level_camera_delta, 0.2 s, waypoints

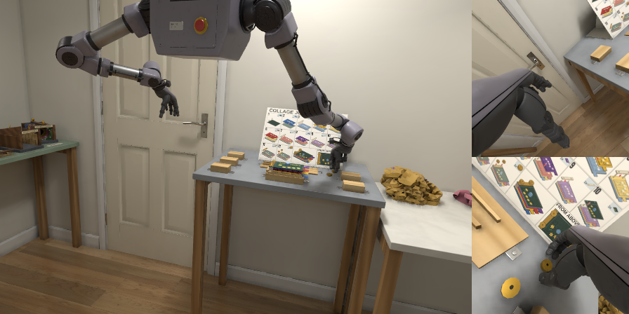R 497 377 1422, 0 100 0, 0 0 100, 38, tips 15 20 124, 23 74 125, 5 73 125, -11 40 66, -27 37 60. L -310 184 1495, 0 100 0, -43 0 -91, 96, tips 15 12 123, 26 -105 124, 5 -106 125, -16 -106 122, -40 -102 103. Base. Camera 400, 2 24 97, 100 -7 0

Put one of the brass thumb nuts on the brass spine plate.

R500506500500500500501t500500500i500500500m500500500r500500499l500499500 L500500500 B500500500
